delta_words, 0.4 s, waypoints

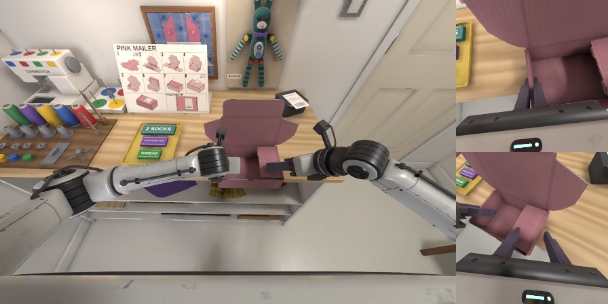R 174 468 313, -35 80 49, 92 18 36, 65. L -29 520 331, 1 87 50, 100 0 -2, 9. Base. Head 0 52. Camera 551, 0 79 61, 100 0 0

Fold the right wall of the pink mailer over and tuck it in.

R left 4 down 40 away 8 tipnear 6 cw 21 tipright 2 close 26 L right 1 tipaway 0 close 9 B500500500
